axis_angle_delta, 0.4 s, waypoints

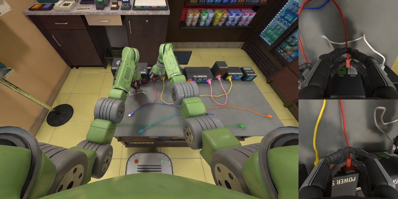R 666 -38 42, -4 25 -97, -9 96 25, 0, tips 19 -4 147, 18 6 147, -18 11 146, -18 -10 146. L 599 98 60, 1 0 -100, -1 100 0, 0, tips 18 3 147, 18 -7 147, -18 -11 146, -18 11 145. Base. Head 0 58. Camera 104 0 671, 53 0 -85, 0 -100 0

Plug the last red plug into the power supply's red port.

right position: -0.1 -0.1 0.3; rotation: -0.09 -1.00 0.04 0.1; gripper: 2.5; thumb: 0.0 -1.6 0.0; index: 0.0 1.6 0.0; middle: 0.0 0.9 0.1; ring: 0.0 -1.0 0.1
left position: 0.1 0.0 -0.1; thumb: 0.0 -3.2 -2.4; index: 0.0 4.3 -3.3; middle: 0.0 4.1 -2.9; ring: 0.0 -4.0 -2.8
base: 0.0 0.0 0.0
head: -0.2 -0.1
